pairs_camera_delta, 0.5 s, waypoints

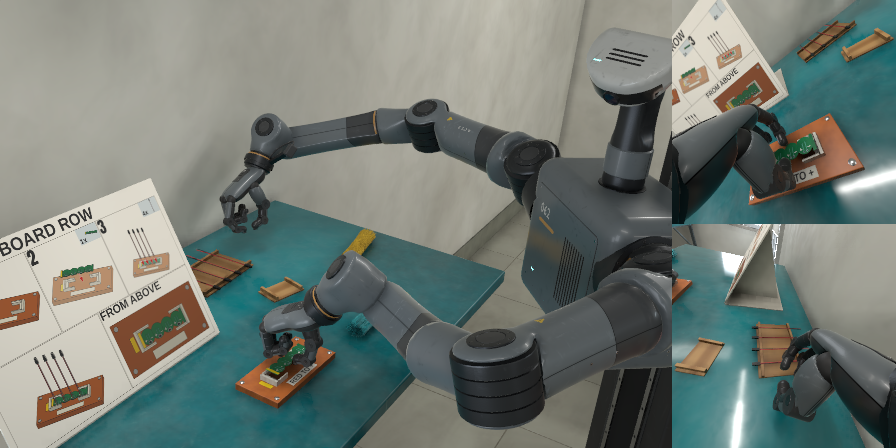R -186 16 1606, 19 97 15, -85 24 -47, 6, tips 17 30 108, 25 62 109, 6 44 75, -13 40 67. L -82 226 1251, -9 90 43, 93 23 -29, 9, tips 17 -28 108, 25 -62 110, 6 -45 63, -14 -43 56. Camera 764, 5 -90 -42

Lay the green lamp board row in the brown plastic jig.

R: position x=+0 y=+0 z=+0 grip=+1 thumb thumb_x=+0 thumb_y=-1 thumb_z=+0 index index_x=+0 index_y=+0 index_z=+0 middle middle_x=+0 middle_y=+0 middle_z=+0 ring ring_x=+0 ring_y=-1 ring_z=+0 | L: position x=-1 y=+8 z=+3 grip=-9 thumb thumb_x=+0 thumb_y=-3 thumb_z=-1 index index_x=+0 index_y=+6 index_z=-3 middle middle_x=+0 middle_y=+0 middle_z=+0 ring ring_x=+0 ring_y=+0 ring_z=+0
